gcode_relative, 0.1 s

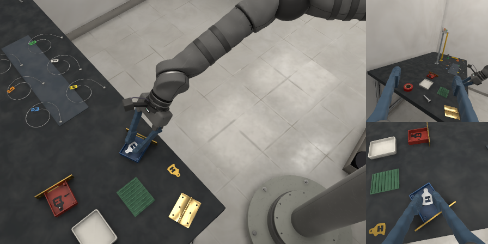R 766 -10 29, 42 43 -80, 71 -70 0, 25. L 506 362 273, 97 -24 -7, -24 -97 -1, 124. Camera 582 325 799, 6 -48 -87, -99 -12 0

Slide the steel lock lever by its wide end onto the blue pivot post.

T1 G91 G1 X-0.5 Y0.6 Z-0.1 A-0.2 B0.1 C0.0 S19.5
